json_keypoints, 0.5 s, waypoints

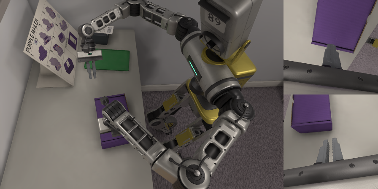R 505 -195 132, 5 67 -74, 99 6 12, 10. L 461 109 136, 2 -12 -99, -100 0 -2, 0. Base. Camera 495 419 892, -21 -50 -84, -96 27 8
{"right": {"points": [499.1, -274.8, 221.0, 490.2, -195.8, 129.8, 519.7, -194.0, 133.4]}, "left": {"points": [458.9, 122.5, 254.9, 451.4, 108.7, 135.5, 471.4, 108.7, 135.9]}, "base": [0.0, 0.0, 0.000]}

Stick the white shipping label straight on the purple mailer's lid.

{"right": {"points": [409.0, -353.8, 250.3, 429.5, -297.5, 144.9, 462.5, -300.6, 155.4]}, "left": {"points": [479.2, 157.5, 259.0, 469.5, 140.5, 140.2, 489.5, 140.5, 140.2]}, "base": [0.0, 0.2, 0.001]}
